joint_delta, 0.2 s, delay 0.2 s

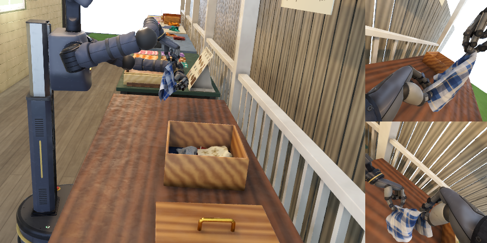R joints 111 19 -88 102 69 -92 85, 541 -4 323, 9 -1 -100, 99 -7 9, 0, tips 13 38 124, 24 47 125, 7 50 125, -10 42 56, -22 42 51. L joints 63 31 -60 62 133 -70 -11, 577 57 176, -60 -67 -43, -72 69 -7, 11, tips 15 -33 125, 23 -57 126, 7 -61 126, -10 -40 66, -22 -39 60. Torso joints 641. Base. Camera 192 -1923 686, 21 92 -33, 98 -19 8

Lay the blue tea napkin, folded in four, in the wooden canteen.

Rt504519493i497492497m499492496r500500500l501499501 L500500500500500500500489t500492500i500511499m500510500r500500500l500500500
